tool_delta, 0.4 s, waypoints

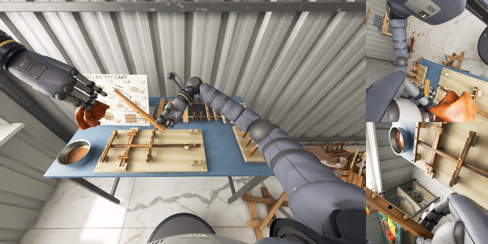R -92 322 298, -42 -15 -90, -47 88 7, 12, tips 15 33 124, 23 60 125, 7 59 125, -10 43 56, -22 41 51. L -264 211 267, 15 90 41, -89 -6 46, 0, tips 14 -39 125, 20 -51 126, 4 -49 126, -12 -46 122, -28 -88 110. Base. Camera 579, 0 73 69, 100 0 0

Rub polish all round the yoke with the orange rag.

R501500499500500500488t501520493i499491497m498489495r500499500l501499501 L433460479504488522500t504470486i499518492m501508495r500500500l500500500 B500500500
